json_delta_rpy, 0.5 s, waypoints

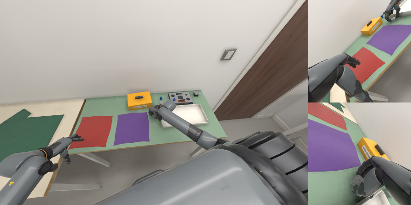R 532 -191 27, 0 -1 -100, 87 49 0, 33, tips 17 22 124, 26 71 125, 6 72 125, -13 40 66. L 429 327 129, -1 1 -100, -90 44 2, 96, tips 17 13 122, 29 -106 123, 6 -107 125, -13 -41 67. Base. Camera 121 -28 739, 59 -23 -78, -36 -93 0

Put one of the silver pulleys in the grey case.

{"right": {"position": {"x": 0.2, "y": -0.1, "z": -1.6}, "rotation": {"roll": 0.0, "pitch": -0.1, "yaw": 0.0}, "grip": 0.07, "thumb": {"thumb_x": 1.7, "thumb_y": 18.8, "thumb_z": -4.7}, "index": {"index_x": -1.4, "index_y": -11.4, "index_z": -2.7}, "middle": {"middle_x": 0.0, "middle_y": -10.2, "middle_z": -2.8}, "ring": {"ring_x": 0.0, "ring_y": 0.5, "ring_z": -2.5}}, "left": {"position": {"x": -0.2, "y": -0.1, "z": -0.1}, "thumb": {"thumb_x": -0.1, "thumb_y": -0.3, "thumb_z": 0.1}, "middle": {"middle_x": 0.0, "middle_y": 0.1, "middle_z": 0.0}, "ring": {"ring_x": 0.2, "ring_y": 0.0, "ring_z": -0.1}}}
